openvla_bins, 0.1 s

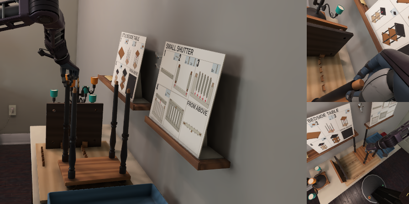R -369 -78 1457, -9 97 23, 45 -17 88, 7, tips 12 27 105, 13 57 105, 5 36 63, -8 33 56, -18 33 50. Base. Camera 707, 9 -97 -23

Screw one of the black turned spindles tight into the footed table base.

128 128 128 127 137 130 0 129 132 127 129 124 127 128 128 127 128 128 127 128 128 127 128 128 128
